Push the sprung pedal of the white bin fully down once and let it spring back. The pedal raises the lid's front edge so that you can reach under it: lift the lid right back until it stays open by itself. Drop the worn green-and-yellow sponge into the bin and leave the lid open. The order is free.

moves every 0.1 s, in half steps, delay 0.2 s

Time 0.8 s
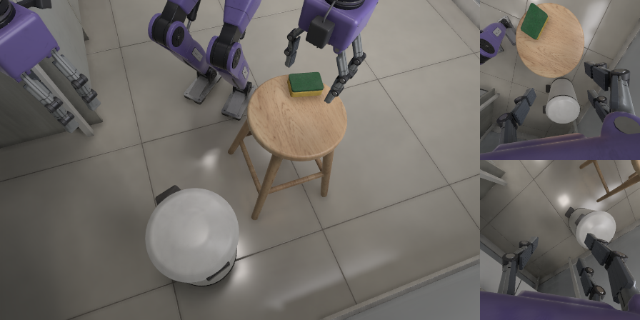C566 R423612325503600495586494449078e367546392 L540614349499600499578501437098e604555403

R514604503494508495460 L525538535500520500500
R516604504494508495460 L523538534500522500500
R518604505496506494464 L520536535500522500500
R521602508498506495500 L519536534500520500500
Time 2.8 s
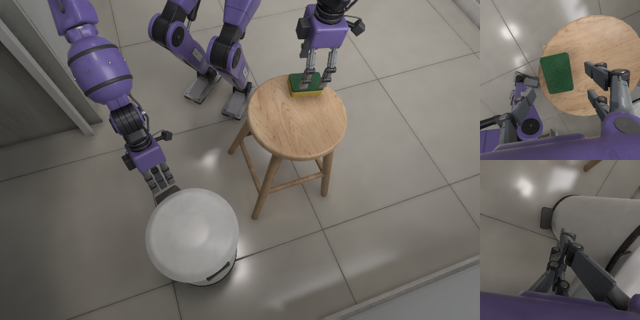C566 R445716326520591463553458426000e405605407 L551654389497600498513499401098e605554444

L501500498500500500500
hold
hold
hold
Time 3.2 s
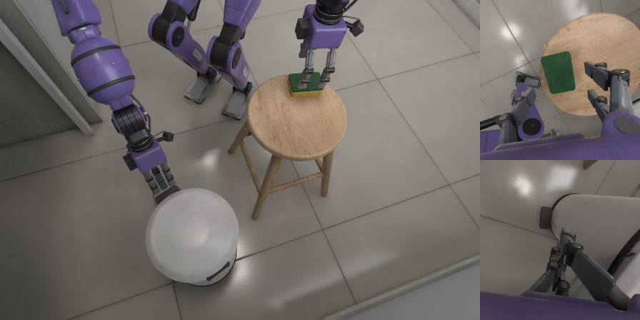C566 R445717326520590462552458426000e407606408 L550655390497600499512499401098e604555445

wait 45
L504514502
L506532501500502500500
L506540501
L506542501
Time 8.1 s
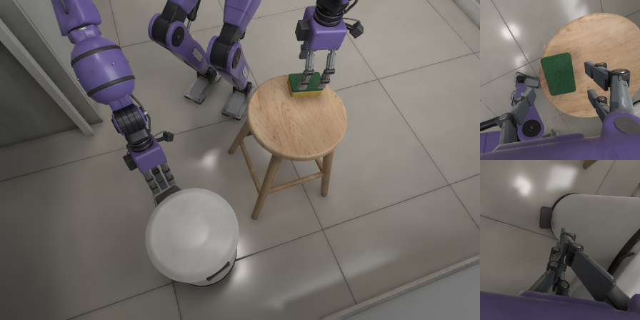C566 R445716326520590462552458426000e407606408 L551657390497600499512499401098e604556445

L504540500
L503536499
L502530501
L500522500
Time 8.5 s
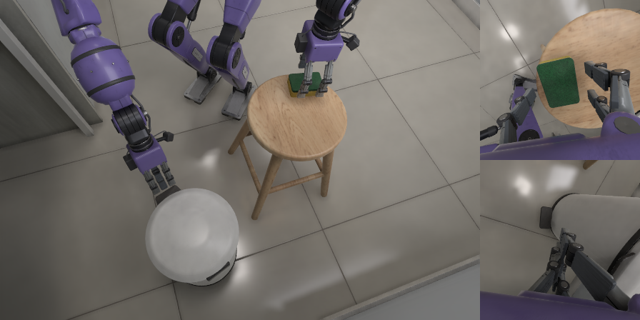C566 R445716326519590462552458426000e407606408 L552666390497600499511499401098e603561444

L500510500
hold
hold
hold
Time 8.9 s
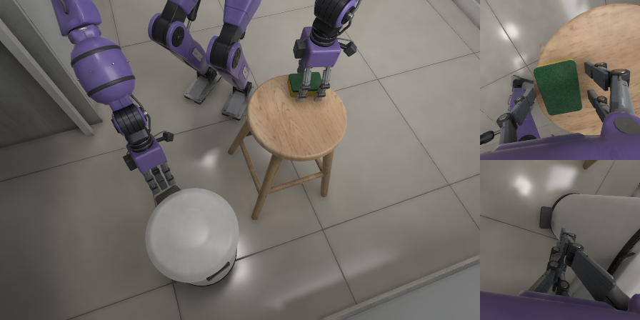C566 R445716326519590462552458426000e407606408 L552670390497600499512499401098e602564444

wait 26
L500500500500500500460
L500500500500500500460
L500500500500500500460
hold
hold
L500500500500500500460
L500500500500500500471
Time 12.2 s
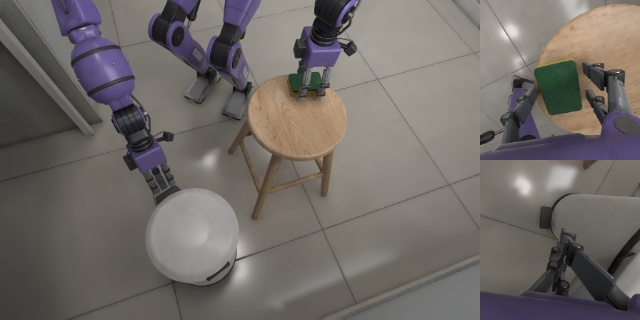C566 R445716326519590462552458426000e407606408 L552670390497600499512499401085e602564444

hold
hold
L500502500
hold
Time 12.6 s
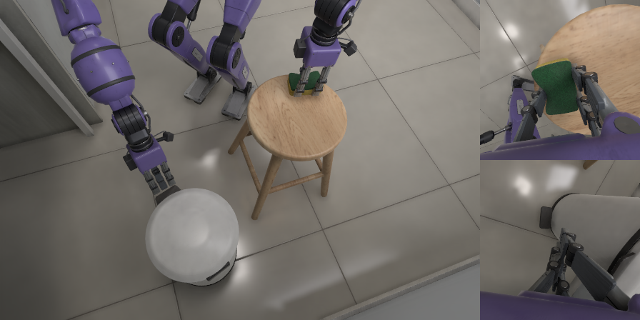C566 R445716326519590462552458426000e407606408 L552670390497600498512499401049e602564444

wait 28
L496478489498502499500
L491454473497506496500
L483438453496510494500e512488459
L475430438496514491500e512494441
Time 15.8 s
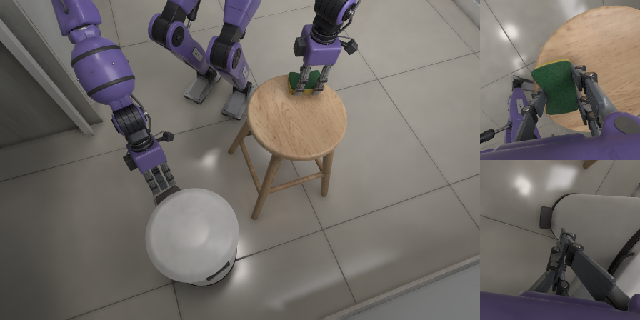C566 R445716326519590462552458426000e407606408 L552666388498600498510498401049e602563444

L468434426495518488500e507506416
L465446415491522487500
L461456409490524484500
L457460409490524484500
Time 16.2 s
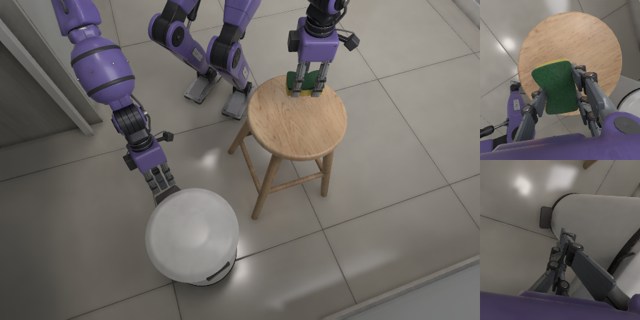C566 R445716326519590462552458426000e406606408 L546652374505600493498493400049e605562431

L452462409491524487500
L449466409491522487500
L446468412489522486500e457520391
L441468417489524486500e450522399
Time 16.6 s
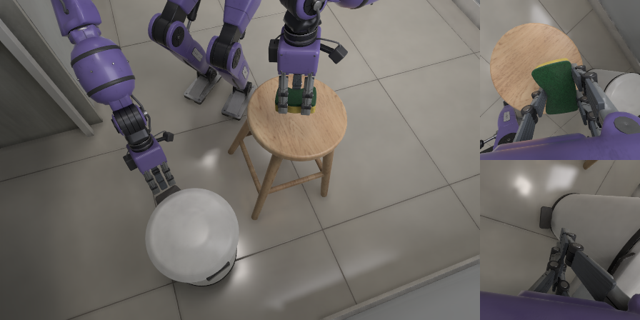C566 R445716326519590462552458426000e406606408 L536643353514598484479487403049e601565405

L438468419490526484500e444522402
L438470419490528484500e439520408
L439474426489526486500e440524425
L445476436490522488500
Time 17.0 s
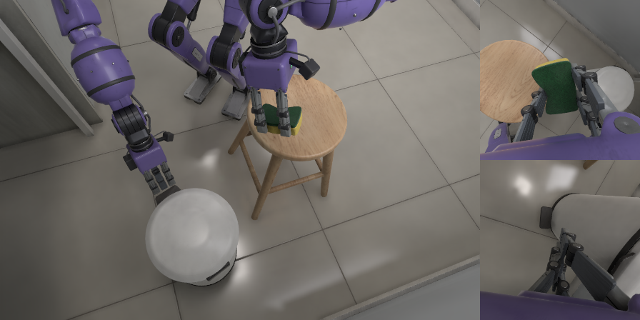C566 R445716326519590462552458426000e406606408 L522636335522594473459484410049e590570381

L453480447491518491500
L462486460495512493500
L480492478497506496500
hold
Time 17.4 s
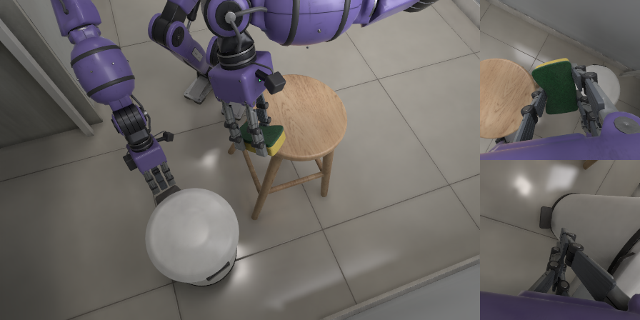C566 R445716326519590462552458426000e406606408 L511631321526589463444483419049e578574366

L499500502
hold
hold
hold
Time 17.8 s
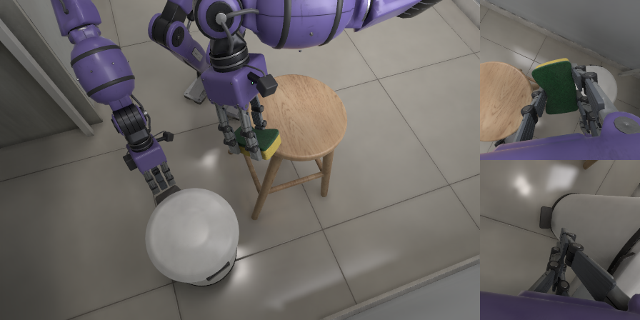C566 R445716326519590462552458426000e406606408 L509631320526589462442483420049e575575364

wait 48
R500502500 L500502500
R502510501e502506496 L500508500e499504497
R502522501e496518494 L502520501501500498500e501510494
R502532501e489532495 L500532500e501520489
R500540500e487542495 L500540500e503528490
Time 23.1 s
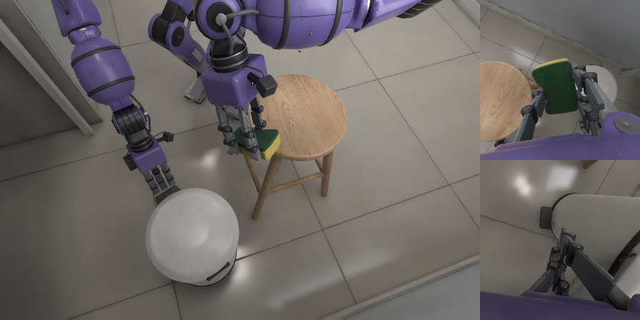C566 R445717326520590462552458426000e407607407 L509632320526589462442483420049e575576364

R499548502e491546495 L501546498e502534492
R499550502e494546495 L501548498e502536492
R500548500501500498500e492546494 L500546500e502536492
R500542500e485548495 L500542500e502536492
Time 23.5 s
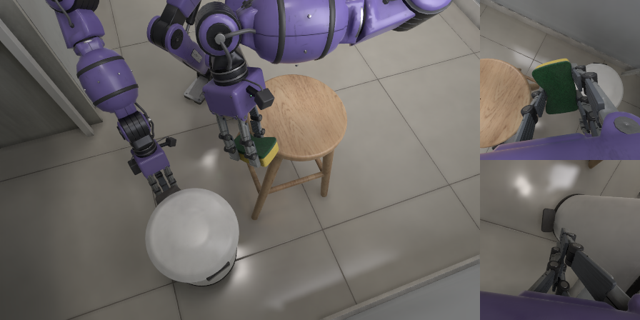C566 R445727326519590462552458426000e405615406 L509641320527589463442484420049e575582362

R500536500e479546498 L500536500e503534490
R500536500e481546497 L500536500e501532489
R500538500e484546496 L500538500e501532489
R500536500e481546497 L500536500e501532489
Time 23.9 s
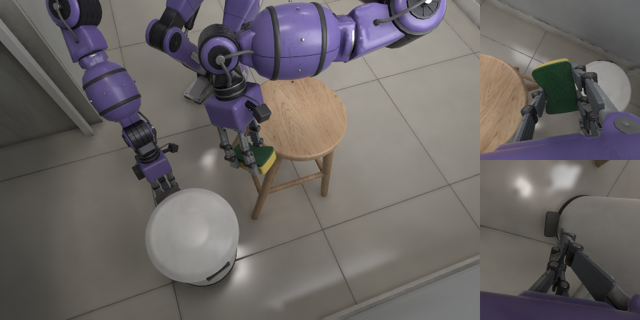C566 R446736326520591463552458426000e402626405 L509650320527589463442484420049e575590360

R501538498e484548496 L500538500e501534489
R498538499e483548498 L500538500e501534489
R500538500e486548497 L501538498e501532489
R499534497e486546497 L499534497e501530489
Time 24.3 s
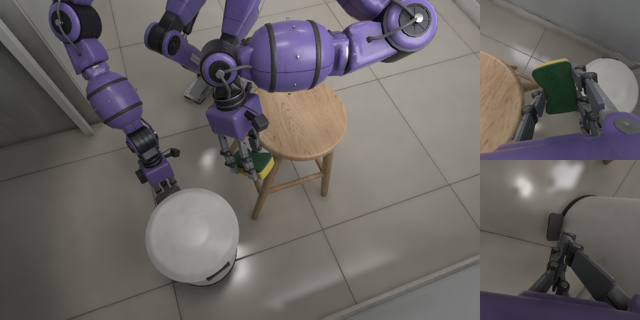C566 R445745326520591463552458426000e398636405 L509659320527589462442484420049e575597358

R499536497e486546497 L498536499e501532489
R498536499e486546497 L500538500e500532491
R500538500e490544497 L500538500e502530492
R501536498499500502500e492542498 L500534500e500528491
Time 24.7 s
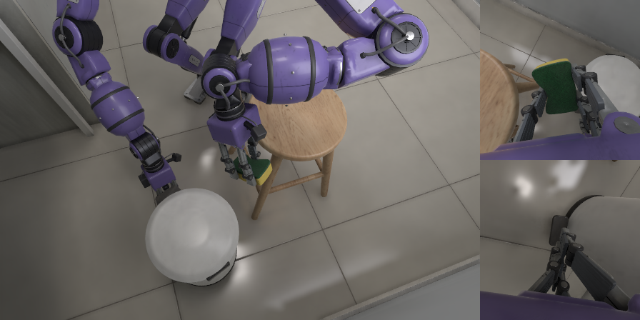C566 R445753326520591463552458426000e395646404 L509667320527589462442483420049e576604356

R499536497e492542498 L500536500e502528492
R499536497e492540498 L500538500e501528494
R498536499e494538499 L500538500e501526494
R498530499e494534499 L500532500e501520494
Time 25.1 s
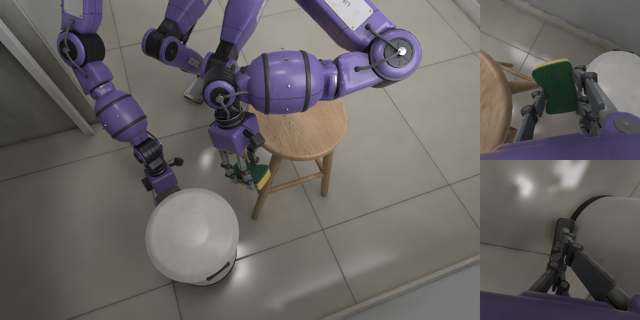C566 R445762326520591462552458426000e393656404 L509676320527589463442484420049e576611354

R500524500e496528500 L500522500e501514494
R502514501e499516502 L499514502e502506496
R502506501
hold
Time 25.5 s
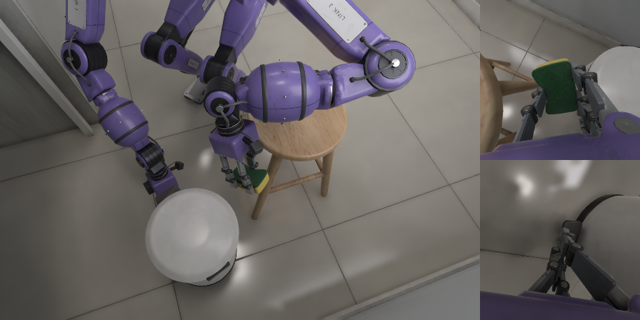C566 R445768325519591462552458426000e391663403 L509683320527589462442484420049e576616352

hold
hold
hold
hold
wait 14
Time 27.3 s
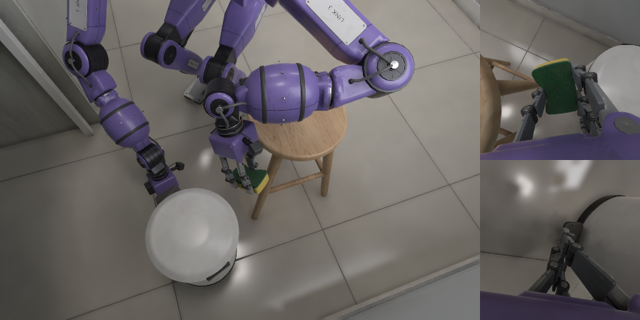C566 R445769325519591462552458426000e392664403 L509683320527589463442484420049e575616352

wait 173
R510500485
R522502471
R522508471
R514516480 L502500501
R507524490
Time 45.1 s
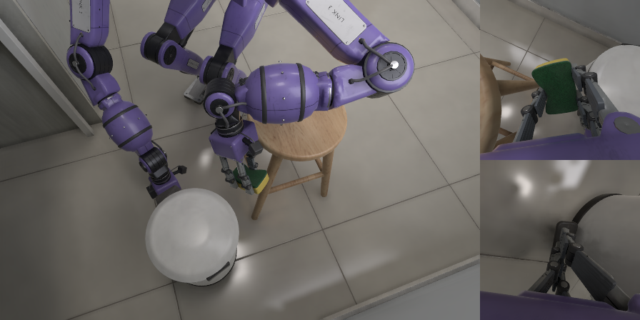C566 R448770321520591462552458426000e396664401 L509683320527589463442484420049e575616352

R502528496497498501500 L500500500
R500530500
R498536504
R497542505501502503500
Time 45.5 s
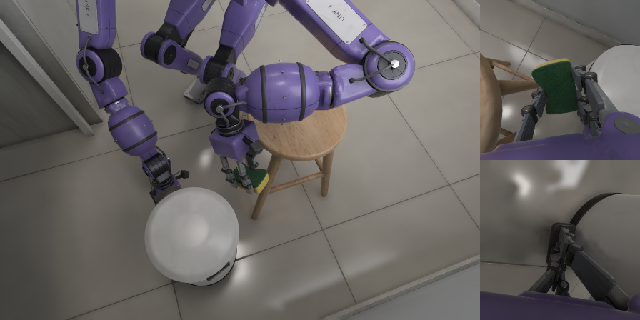C566 R450774319521590462552457427000e403664398 L509683320527589462442483420049e576616352

R497542505 L497502496500502500500
R496538507 L481498484498508499500
R496534507 L464496469495516497500
R495526506 L447494455493522496500
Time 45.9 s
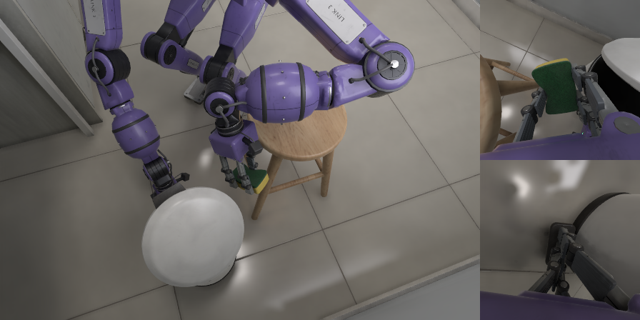C566 R450778318522590462552456426000e409664396 L508683319526589462441483421049e575616352

L436492445493526496500
L431492442493528496500
L431496442493528496500
R498514504 L431498442493526496500
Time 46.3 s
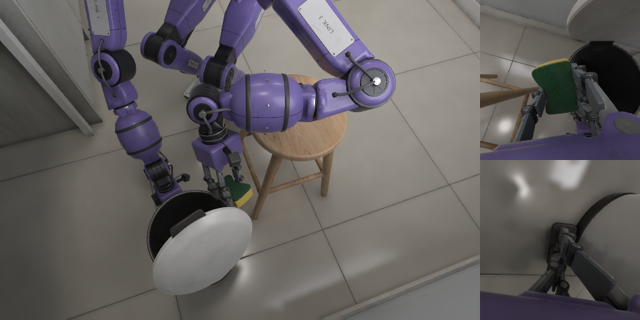C566 R450780319521590462552457426000e413664396 L496681309521586453428482433049e568622346

L432500443493524496500
L439502449493522496500
L446504457495518497500
R497514505 L459504466496514498500
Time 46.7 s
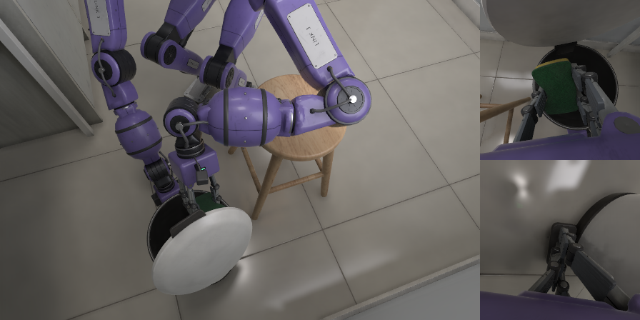C566 R450780319521590462552457426000e414664395 L481681296515582445416482450049e557627340

L471502474496510500500
L485502486497506501500
hold
hold
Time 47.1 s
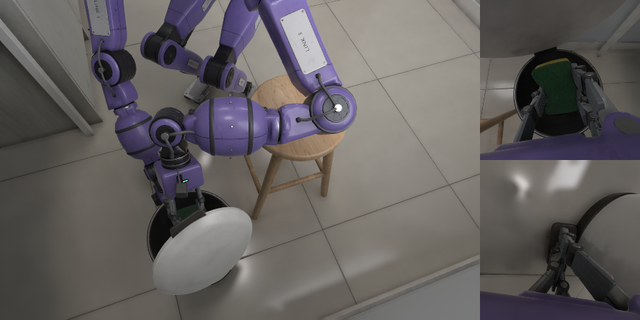C566 R450780319521590462552457426000e413664396 L472681290511580441411481458049e550630336

L500502500
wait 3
L500504500
hold
hold
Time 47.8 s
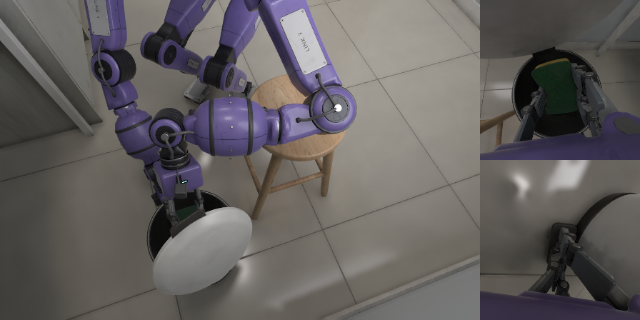C566 R450780319521590462552457426000e413664396 L472681290510580441411481459049e549630336

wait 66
L498502499500500500531
hold
hold
hold
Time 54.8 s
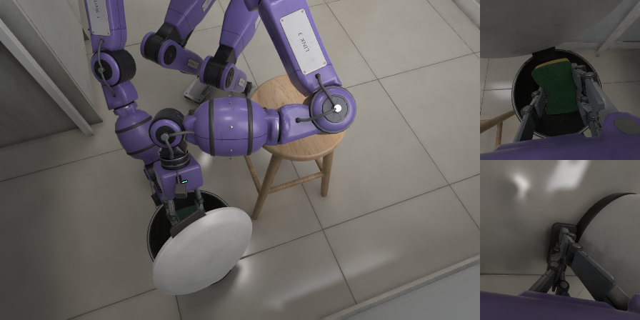C566 R450780319521590462552457426000e413664396 L472681290510580441411481459049e549630336

hold
hold
hold
hold
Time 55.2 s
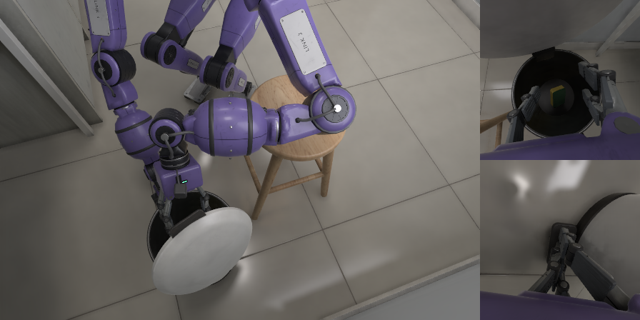C566 R450780319521590462552457426000e413664396 L472681290510580441411481459080e549630336

L501500498
L507490495498500499500
L515474488496498500500
L523462480494496499500
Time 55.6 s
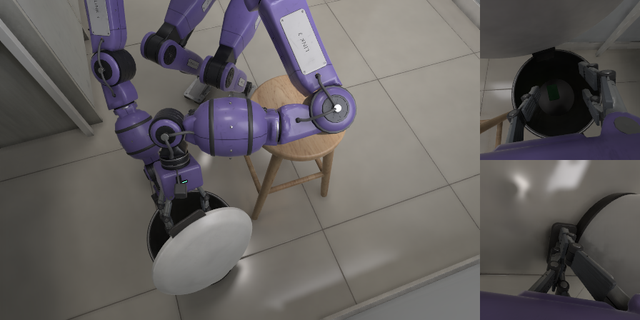C566 R450780319521590462552457426000e413664396 L472681289510580441411481459080e549630336

L528456476494494499500
L530456472494494499500
L532460467496496500500
L535470462
